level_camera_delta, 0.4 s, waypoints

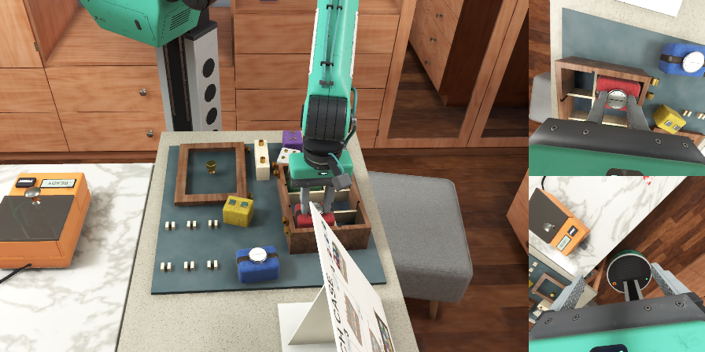R -576 449 924, 0 100 0, -84 0 54, 110. L 109 693 704, -1 100 0, -99 0 -10, 33. Base. Camera 796, 1 66 75, 100 -1 0

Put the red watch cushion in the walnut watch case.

R500500500500500500500 L500527501500501500467 B500500499
